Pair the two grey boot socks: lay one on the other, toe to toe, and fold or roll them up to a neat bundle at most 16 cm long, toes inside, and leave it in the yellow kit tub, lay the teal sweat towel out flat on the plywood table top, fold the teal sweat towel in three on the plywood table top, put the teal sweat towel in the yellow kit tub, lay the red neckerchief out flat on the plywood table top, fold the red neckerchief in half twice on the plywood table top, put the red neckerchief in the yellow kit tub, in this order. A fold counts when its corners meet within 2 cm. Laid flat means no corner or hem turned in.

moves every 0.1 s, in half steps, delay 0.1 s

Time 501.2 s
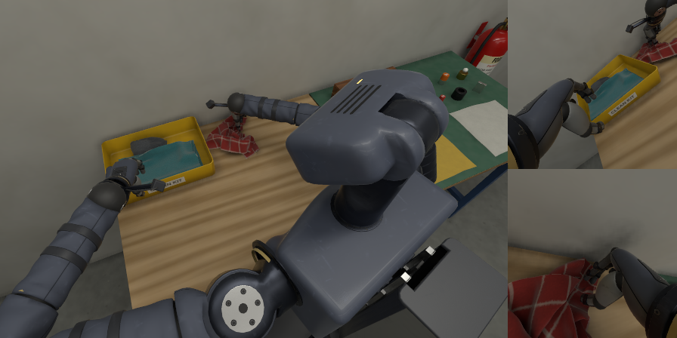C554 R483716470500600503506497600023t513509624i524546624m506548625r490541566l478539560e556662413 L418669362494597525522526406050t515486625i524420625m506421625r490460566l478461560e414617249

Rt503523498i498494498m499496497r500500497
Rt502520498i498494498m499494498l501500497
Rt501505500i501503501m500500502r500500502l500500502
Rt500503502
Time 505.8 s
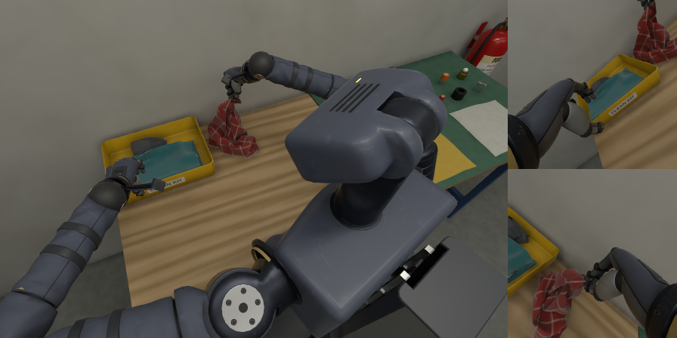C554 R480662448484599505439486578000t515532624i523544624m505544624r490543556l478542551e579646423 L418669363495597525522526406050t515486625i524420625m506421625r490460566l478461560e414616249

R497436470502464507500e517474506
R497436472502464507500e511470507
R497440470503464505500 L501502496
R495444470502464507500 L501504494
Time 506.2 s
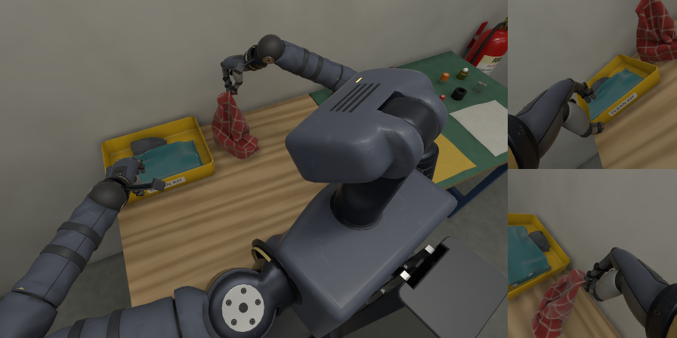C554 R479649442479598503421481559000t515532624i523544624m505544624r490543556l478542551e581641424 L418669363495597525522526406050t515486625i524420625m506421625r490460566l478461560e414616249

R496450468502466507500 L502506486502500500500
R497456464502466507500 L501508480
R496462460502464507500 L501512473504500501500
R494466459502464507500 L501514471504500501500
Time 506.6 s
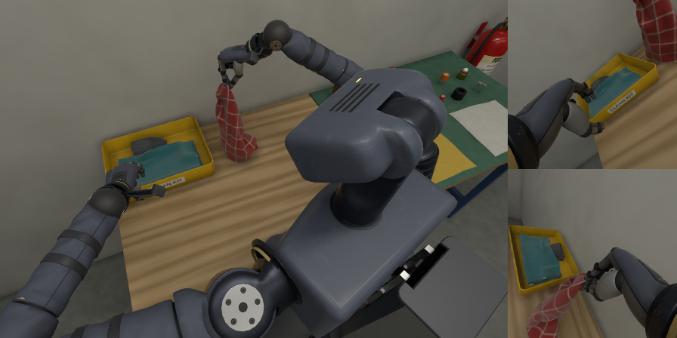C554 R478639434474597499410476536000t515532624i523544624m505544624r490543556l478542551e582639425 L418671359494596527522528406050t515486625i524420625m506421625r490460566l478461560e415618244

R494466459503464505500 L501516471504500501500
R494466459503464505500 L499514471504500501500
R493466461502464507500 L501514471504500501500
R494468459502464507500 L501514471504500501500
